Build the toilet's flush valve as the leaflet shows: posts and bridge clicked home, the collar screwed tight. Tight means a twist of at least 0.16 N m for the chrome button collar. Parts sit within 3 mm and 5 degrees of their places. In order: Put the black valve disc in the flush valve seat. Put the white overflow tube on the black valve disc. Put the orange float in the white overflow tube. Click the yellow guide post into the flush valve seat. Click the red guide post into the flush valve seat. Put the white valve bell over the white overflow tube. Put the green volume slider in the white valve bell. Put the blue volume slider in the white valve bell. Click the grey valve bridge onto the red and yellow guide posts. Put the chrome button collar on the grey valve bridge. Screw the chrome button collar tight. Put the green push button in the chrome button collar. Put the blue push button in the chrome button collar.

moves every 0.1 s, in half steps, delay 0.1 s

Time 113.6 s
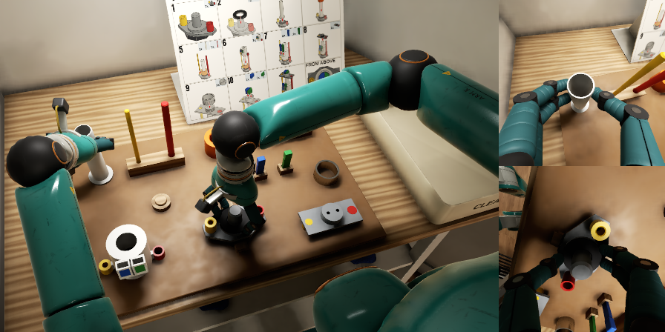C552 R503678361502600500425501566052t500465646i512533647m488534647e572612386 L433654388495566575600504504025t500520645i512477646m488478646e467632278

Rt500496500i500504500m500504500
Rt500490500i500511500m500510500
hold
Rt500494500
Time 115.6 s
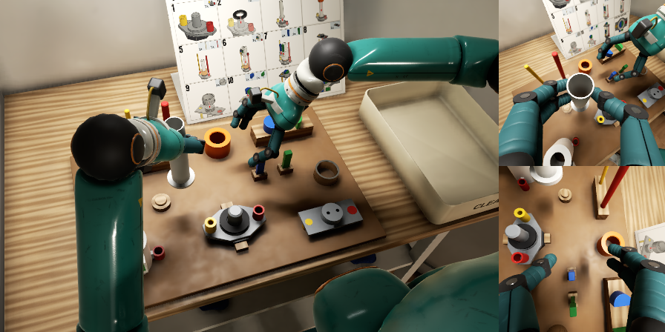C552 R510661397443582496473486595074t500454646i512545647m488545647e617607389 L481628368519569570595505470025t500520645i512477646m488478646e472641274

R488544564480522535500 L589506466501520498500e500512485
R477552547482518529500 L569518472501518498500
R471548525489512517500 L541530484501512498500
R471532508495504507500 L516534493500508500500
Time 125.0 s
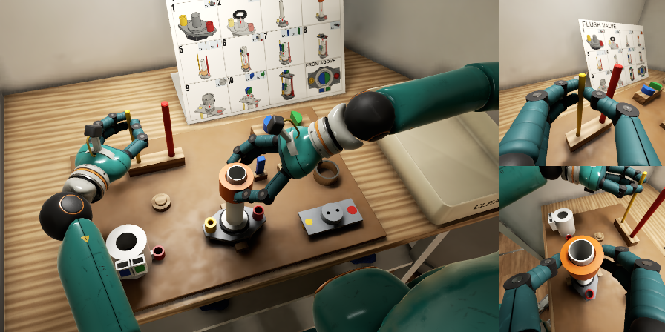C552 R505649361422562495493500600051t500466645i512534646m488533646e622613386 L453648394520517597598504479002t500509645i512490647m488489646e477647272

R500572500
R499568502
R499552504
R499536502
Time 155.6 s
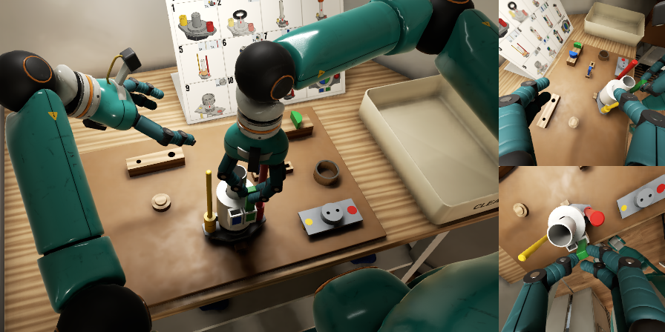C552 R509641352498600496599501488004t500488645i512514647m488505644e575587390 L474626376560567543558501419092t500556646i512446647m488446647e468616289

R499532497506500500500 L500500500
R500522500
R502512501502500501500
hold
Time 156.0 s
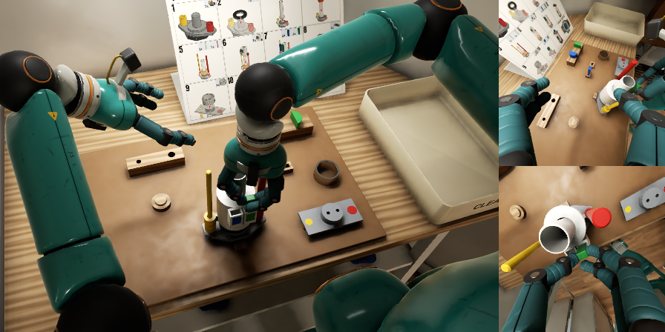C552 R509648352498600500599502488004t500488645i512514647m488505644e574590390 L474626376560567543558501419092t500556646i512446647m488446647e468616289

hold
hold
Rt500504499i500492497
R500500500t500501500i500499500
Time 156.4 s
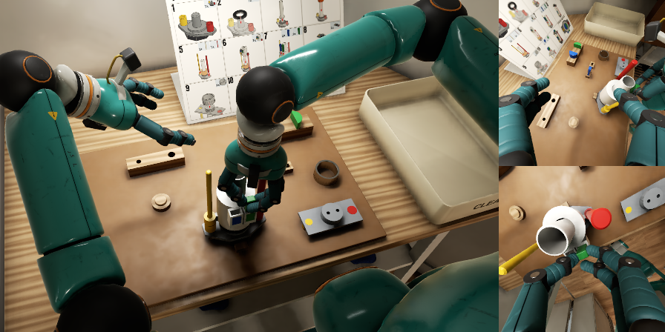C552 R509648352497600501599503488004t500488645i512514647m488505644e574590390 L474626376560567543558501419092t500556646i512446647m488446647e468616289

Rt500499500i500502500m500502500
Rt500497500i500503500m500503500
Rt500496499i500503499m500505500
Rt500491499i500507499m500510501
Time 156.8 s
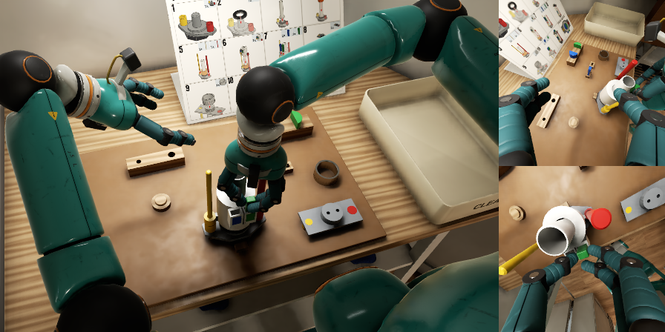C552 R509648352497600501599503488009t500486646i512517647m488506644e574590390 L474626376560567543558501419092t500556646i512446647m488446647e468616289

Rt500490500i500507500m500514502
Rt500493500i500505500m500513502
Rm500509502
Rt500499500
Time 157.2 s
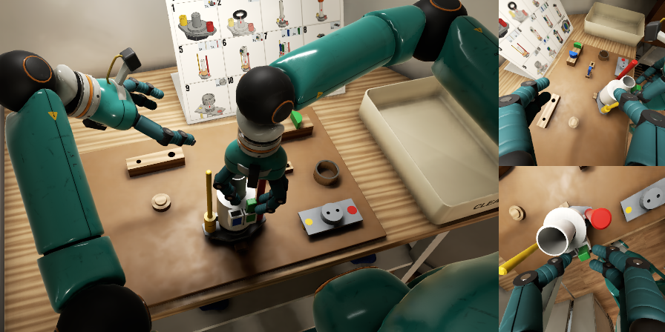C552 R509648352497600501599503488028t500476645i512523647m488520645e574590390 L474626376560567543558501419092t500556646i512446647m488446647e468616289

R500488500
R500468500
R501444503m500501500 L499504491503498497500
R503428510 L499510476510494491500e492554467
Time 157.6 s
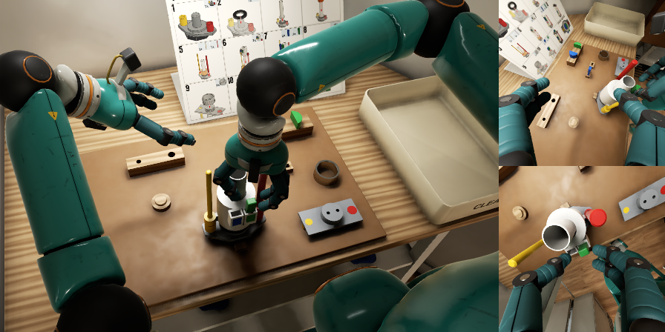C552 R509643352497600501599503488030t500476645i512523647m488522646e574588390 L474626376560567543558501419092t500556646i512446647m488446647e468616289

R507428531 L497522454516488487500e491588441
R512438563 L499532431520486482500e508616421
R517462588498498499500 L503536417524486477500
R518496600 L502544413525486475500
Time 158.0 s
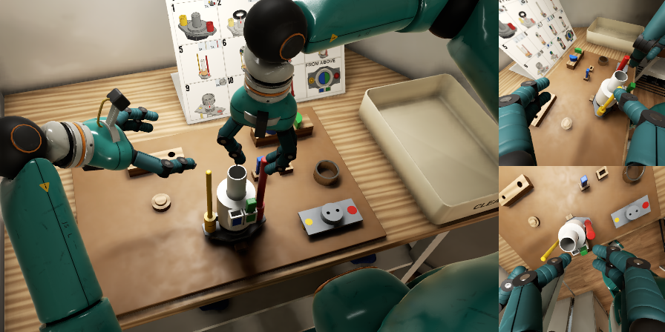C552 R511629361497600501599503488030t500476645i512523647m488523646e579580391 L475631364563554557565504424092t500556646i512446647m488446647e468634277

R518526602 L502542413525488475500
R515552592501500498500e536516506 L504540415523490475500
R514572579 L502534430520492478500
R511586565 L501524453516494483500
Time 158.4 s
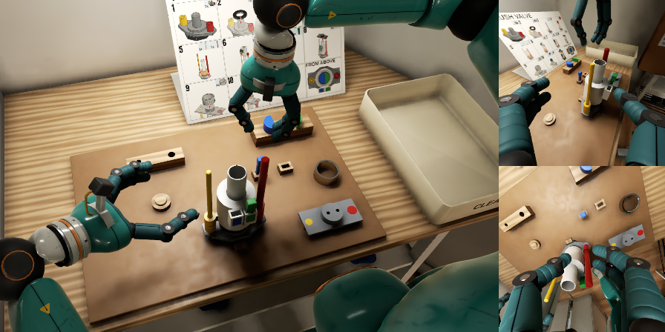C552 R515636382499600499599501489030t500476645i512523647m488523646e589582393 L476639346565530570572504431092t500556646i512446647m488446647e479657257

R509596549 L501514477511496489500e533522481
R505598530 L501504492
R503586514 L501500498501500498500
R500564504
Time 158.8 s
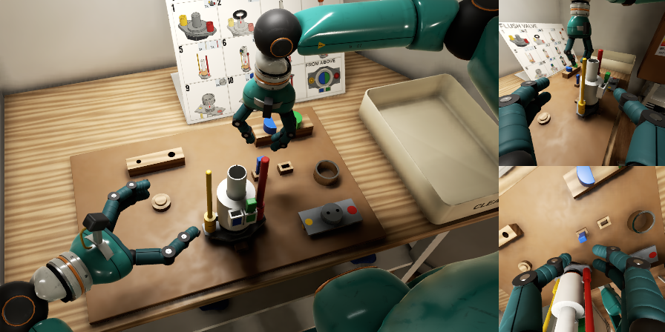C552 R517657392499600500599501489030t500476645i512523647m488523646e592591393 L476641341565521573574504433092t500556646i512446647m488446647e486663251

R498538499
hold
R500502500
hold
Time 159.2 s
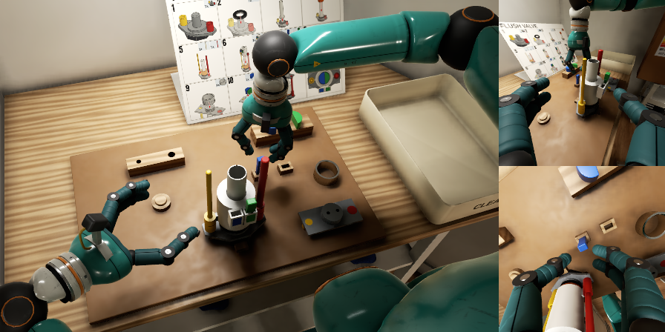C552 R517664392499600500599501489030t500476645i512523647m488523646e591596393 L476641341565521573574504433092t500556646i512446647m488446647e486663251

hold
R502514501t500508500i500491500m500492500
R502528501500502500500t500512500i500488500m500488500
R503532499500504500500t500511500i500489500m500488500
R503526499t500503499i500497499m500497499
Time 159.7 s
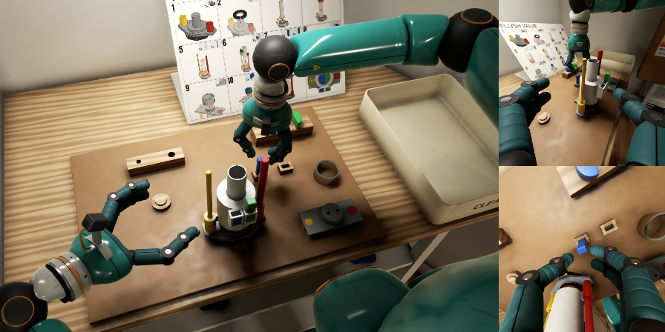C552 R517667392499600500599501488019t500482645i512517647m488518647e591597393 L476641341565521573574504433092t500556646i512446647m488446647e486663251

R500516500t500502500i500497500m500497500 L500500500
Rt500503499i500496499m500498499
Rt500508498i500493498m500495499
Rt500508497i500493497m500495498
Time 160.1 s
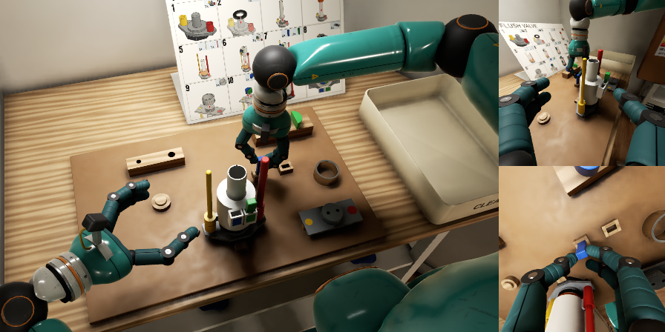C552 R517671392499600500599501487010t500486645i512514647m488512646e591599393 L476641341565521573574504433092t500556646i512446647m488446647e486663251

Rt500508497i500492497
Rt500508497i500490497m500496499
Rt500508497i500489496m500497499
Rt500509496i500488495m500497499
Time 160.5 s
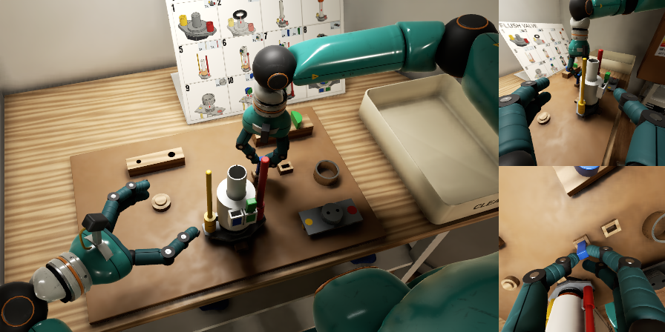C552 R517671392499600500599501487006t500488645i512514647m488507644e591599393 L476641341565521573574504433092t500556646i512446647m488446647e486663251

R500498500
R500482500
R500460500
R500442500
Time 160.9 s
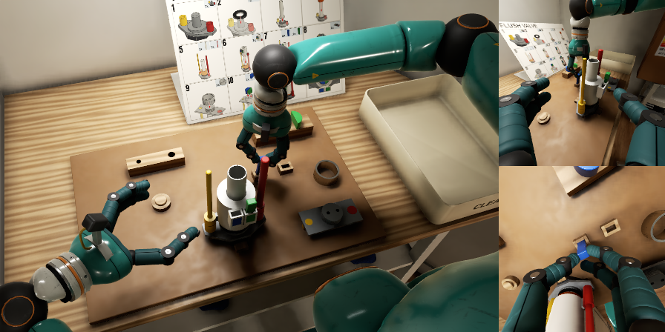C552 R517669392499600500599501487004t500489645i512514647m488505644e591598393 L476641341565521573574504433092t500556646i512446647m488446647e486663251

R499432497
R498418493
R495404485
R492402477499500497500
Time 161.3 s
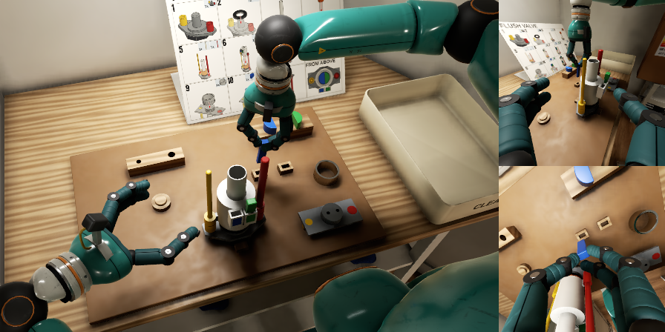C552 R517654391498600500599502487004t500489644i512514647m488505644e592591393 L476641341565521573574504433092t500556646i512446647m488446647e486663251

R491404468
R487408458499498497500t500508497i500486495
R482414448
R479426434498498499500e462460492
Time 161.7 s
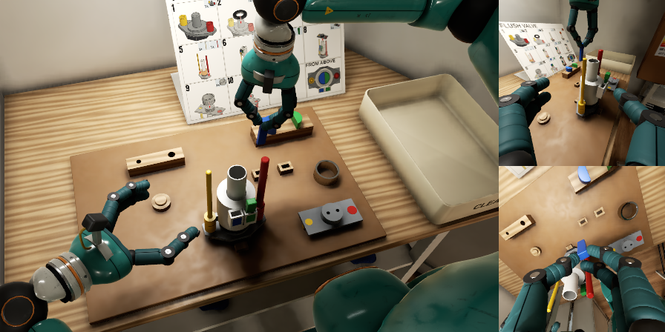C552 R515633385500600500599500487004t500489644i512514647m488505644e589582393 L476641341565521573574504433092t500556646i512446647m488446647e486663251

R476436424498498499500
R471456415499498497500
R470478408497498497500
R471512411497498497500
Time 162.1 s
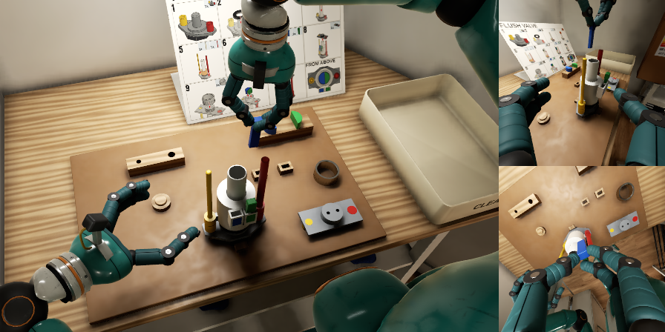C552 R509619368500600499599500489004t500489645i512514647m488505644e579575390 L476641341565521573574504433092t500556646i512446647m488446647e486663251

R475540421
R483564446498498499500
R490572470
R496560488
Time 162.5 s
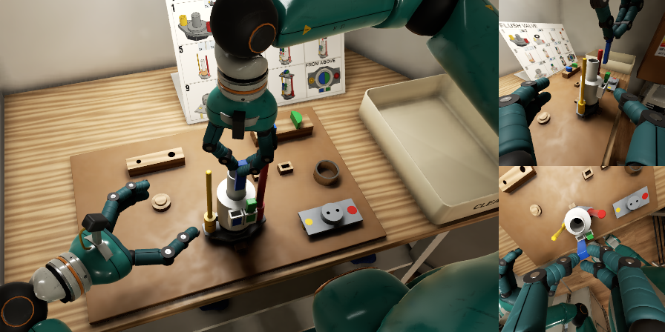C552 R504626351502600498599498490004t500489645i512514647m488505644e568578387 L476641341565521573574504433092t500556646i512446647m488446647e486663251

R499540497
R500520500
hold
R500500500
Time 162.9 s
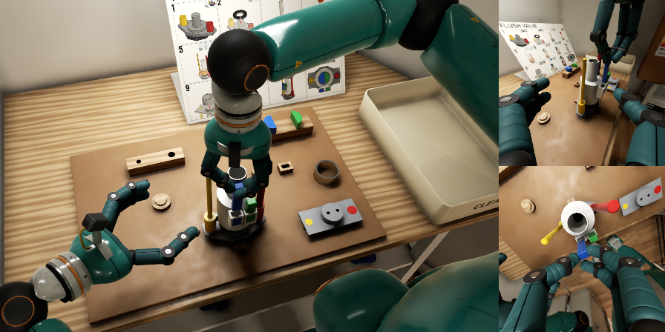C552 R503636350502600498600498490003t500489645i512515647m488505644e567583387 L476641341565521573574504433092t500556646i512446647m488446647e486663251

hold
hold
R496498499504500495500
R494496498506502491500t500507498i500485494
R494498498505502493500
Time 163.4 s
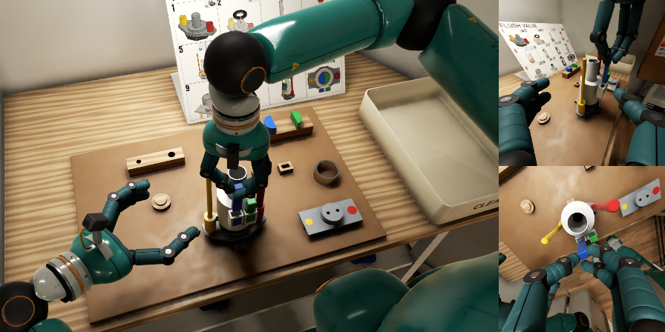C552 R503636350504600499599496490003t500489645i512515647m488505644e566583387 L476641341565521573574504433092t500556646i512446647m488446647e486663251

R498500499
hold
Rt500506497i500488495
Rt500505498i500489496m500502501
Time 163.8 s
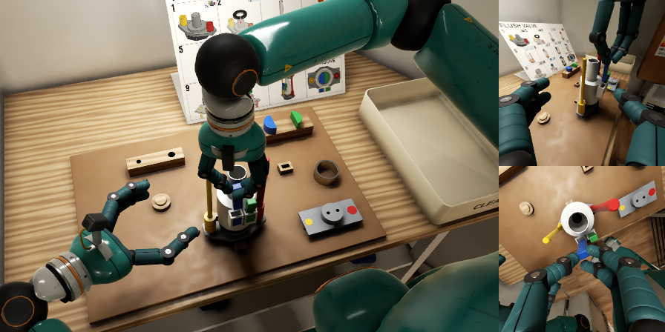C552 R502636349506600501599494489004t500488645i512514647m488505644e563582386 L476641341565521573574504433092t500556646i512446647m488446647e486663251

R501504498499502504500t500504498
R503510499500502506500t500505498i500488495
R502514501500502506500t500506498m500499500
R502514501499502504500t500508497i500487495
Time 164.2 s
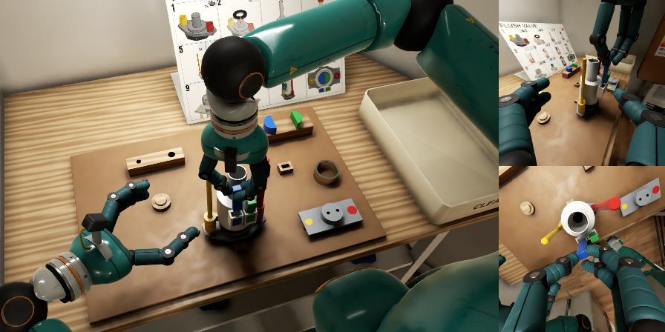C552 R503637349503600501599497488005t500488645i512514647m488506644e565583387 L476641341565521573574504433092t500556646i512446647m488446647e486663251

R503518499499500502500m500498499
R500520500
R500514500t500507497i500488495m500500499
Ri500489495m500501500
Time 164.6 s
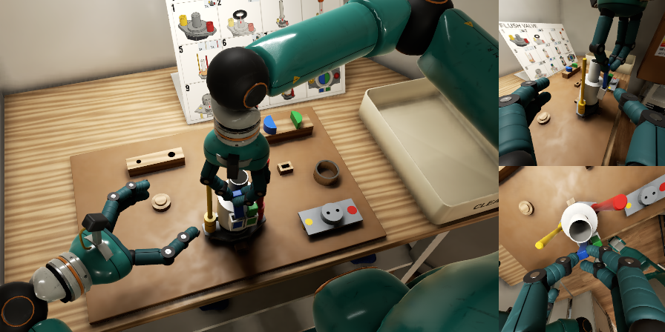C552 R503640349502600500599498488004t500488645i512514647m488504644e566585387 L476641341565521573574504433092t500556646i512446647m488446647e486663251

hold
Rt500508497i500487495m500500501
R500504500500500500500m500499500
R501510498506500502500i500486495
R503518497509500504500
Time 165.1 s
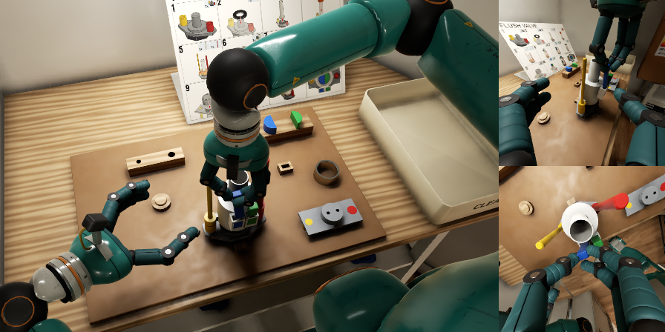C552 R503641349501600500599499488004t500488645i512514647m488505644e566586387 L476641341565521573574504433092t500556646i512446647m488446647e486663251

R501520496507500503500
R501518498
hold
hold
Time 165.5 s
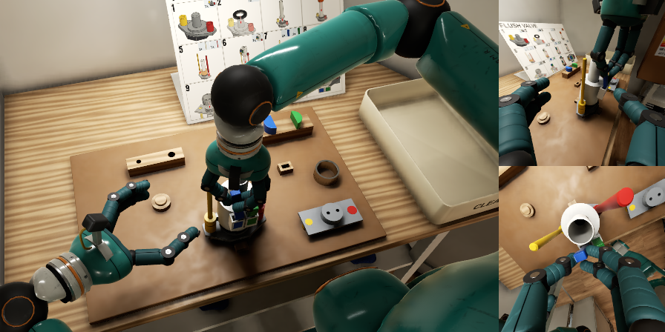C552 R503644349500600505599501488004t500488645i512513647m488504644e565587387 L476641341565521573574504433092t500556646i512446647m488446647e486663251

hold
hold
hold
hold
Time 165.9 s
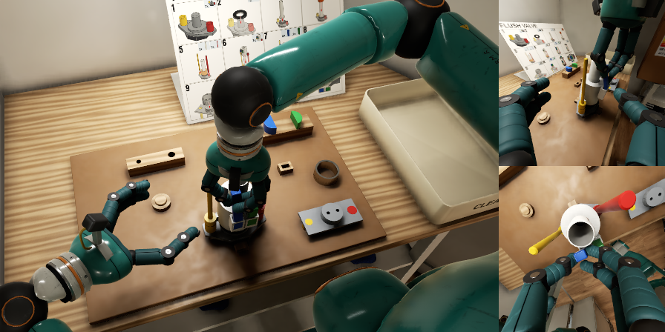C552 R503644349500600505599501488004t500488646i512513647m488504644e566587387 L476641341565521573574504433092t500556646i512446647m488446647e486663251

hold
hold
R500502500t500508497i500489496 Lt500494500i500502500m500502500
Rt500503499i500495499 Lt500486500i500510500m500510500
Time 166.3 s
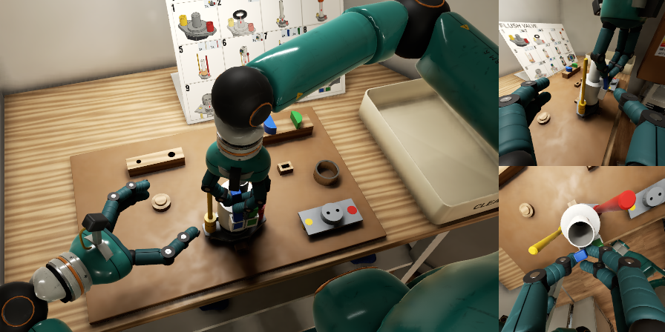C552 R503644349500600505599501488004t500488646i512513647m488504644e566587387 L476641341565521573574504433092t500556646i512446647m488446647e486663251

Rt500499500i500501500m500501500 Lt500486500i500511500m500511500
Rt500498500i500502500m500502500 Lt500492500i500511500m500511500
Rt500497500i500503500m500504501 Lt500497500i500511500m500512500
Rt500496500i500504500m500505501 Lt500498500i500511500m500511500
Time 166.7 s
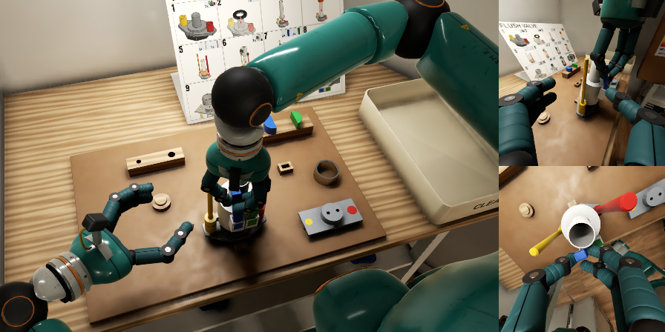C552 R503644349500600505599501488007t500486646i512515647m488505644e566587387 L476641341565521573574504433069t500542646i512456647m488456647e486663251

Rt500490500i500510500m500514502 Lt500496500i500505500m500505500
Rt500483500i500517500m500522502 Lt500496500i500505500m500504500
Rt500480500i500518500m500525502 Lt500495500
Rm500519501 Lt500495500
